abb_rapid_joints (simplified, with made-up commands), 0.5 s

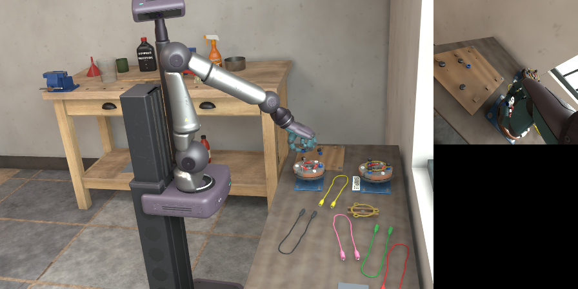R joints -5 -2 20 125 -15 21 23, 418 166 86, -1 0 -100, 97 26 -1, 2, tips 18 34 106, 19 58 108, 7 45 63, -10 42 56, -22 42 51. Torso joints 570. Base. Camera 662 -1427 829, -31 87 -39, 95 29 -10
MoveAbsJ [-5.3,-2.0,20.0,125.0,-14.9,21.5,22.5], v10, fine, tool0;
g_MoveTo 2.4;
Set_thumb [17.8,33.9,106.0];
Set_index [18.6,57.9,108.1];
Set_middle [6.5,44.8,62.6];
Set_ring [-9.8,41.9,56.3];
Set_little [-21.8,41.6,51.4];
Set_torso [570.4];
Set_base [0.0,0.0,0.0];

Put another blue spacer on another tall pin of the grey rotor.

MoveAbsJ [-4.5,-2.1,14.4,126.6,1.5,18.6,-1.7], v60, fine, tool0;
g_MoveTo 0.4;
Set_thumb [18.1,39.3,103.5];
Set_index [19.6,52.0,105.3];
Set_middle [6.5,44.8,62.5];
Set_ring [-10.6,43.4,55.6];
Set_little [-21.2,40.8,52.2];
